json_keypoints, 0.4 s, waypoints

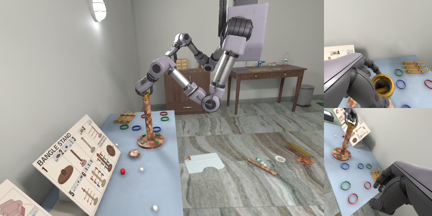R 480 -300 1173, 0 0 -100, 71 71 0, 24, tips 15 27 124, 22 66 125, 5 66 125, -11 40 66, -27 37 59. L 517 214 1089, 13 -54 -83, -93 -36 9, 34, tips 15 -13 124, 23 -79 126, 5 -45 63, -12 -42 56, -28 -40 51. Base. Camera 111 1138 1380, 30 -88 -36, -95 -29 -7
{"right": {"points": [479.5, -299.9, 1293.5, 464.1, -315.5, 1173.5, 495.0, -284.6, 1173.5], "thumb": [15.2, 27.3, 124.2], "index": [22.2, 66.1, 125.5], "middle": [5.0, 65.9, 125.4], "ring": [-11.3, 40.3, 65.9], "little": [-27.0, 37.5, 59.4]}, "left": {"points": [502.3, 278.2, 1188.5, 492.4, 203.7, 1091.1, 542.5, 223.4, 1086.0], "thumb": [15.0, -12.8, 124.5], "index": [23.4, -79.1, 125.6], "middle": [5.0, -44.7, 62.9], "ring": [-11.7, -42.1, 56.5], "little": [-27.6, -39.5, 51.1]}, "base": [0.0, 0.0, 0.000]}

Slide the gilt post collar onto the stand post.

{"right": {"points": [479.5, -299.9, 1293.5, 464.1, -315.5, 1173.5, 495.0, -284.5, 1173.4], "thumb": [15.3, 27.3, 124.3], "index": [21.7, 66.3, 125.5], "middle": [5.0, 65.4, 125.5], "ring": [-11.4, 40.3, 66.0], "little": [-27.1, 37.4, 59.5]}, "left": {"points": [501.6, 278.4, 1033.5, 498.5, 206.6, 935.4, 535.0, 221.0, 931.7], "thumb": [16.1, -24.5, 123.5], "index": [22.5, -67.1, 124.5], "middle": [5.0, -44.8, 62.8], "ring": [-11.6, -42.1, 56.4], "little": [-27.4, -39.6, 51.0]}, "base": [0.0, 0.2, 0.000]}
